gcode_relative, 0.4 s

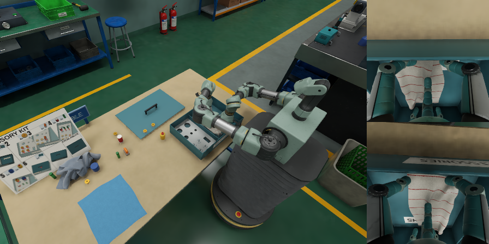R 364 40 38, 5 0 -100, 45 89 2, 79, tips 0 -48 146, 41 24 147, -41 24 147. L 545 37 38, -4 -1 -100, 50 -87 -2, 55, tips 0 36 147, 31 -17 146, -31 -18 147. Base. Camera -1 855 1062, 43 -47 -77, -69 -72 5

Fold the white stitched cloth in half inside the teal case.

T1 G91 G1 X-0.3 Y2.3 Z-12.5 A-0.3 B-0.6 C0.1 S79.6
T2 G91 G1 X-2.4 Y2.9 Z-12.8 A0.0 B0.0 C0.0 S54.8
